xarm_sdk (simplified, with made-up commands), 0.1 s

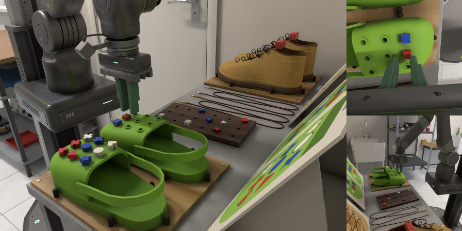R 440 -41 103, 0 0 -100, -99 -15 0, 19. Camera 926 -365 365, -65 61 -45, 70 72 -4
arm.set_servo_cartesian([440.4, -41.1, 103.3, 180.0, -0.3, -81.3])
arm.set_gripper_position(144)

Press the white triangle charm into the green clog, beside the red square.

arm.set_servo_cartesian([459.0, -2.4, 109.0, 179.9, -0.2, -80.7])
arm.set_gripper_position(206)
